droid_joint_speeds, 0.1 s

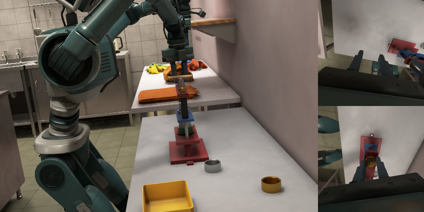R joints 135 -7 -126 92 -38 60 138, 385 66 267, 0 -1 -100, 94 34 0, 27. L joints 133 55 -116 100 -65 96 -139, 435 292 367, 0 0 -100, 0 -100 0, 42. Torso joints 393. Base. Camera 320 -1334 496, -2 97 -22, 99 -1 -11

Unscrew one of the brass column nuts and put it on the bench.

[-0.29, 0.20, 0.36, 0.05, -0.52, 0.23, -1.73, 1.00, 0.01, 0.01, 0.00, 0.01, 0.00, 0.00, 0.01, 0.62, 0.000, 0.000, 0.000, 0.00]
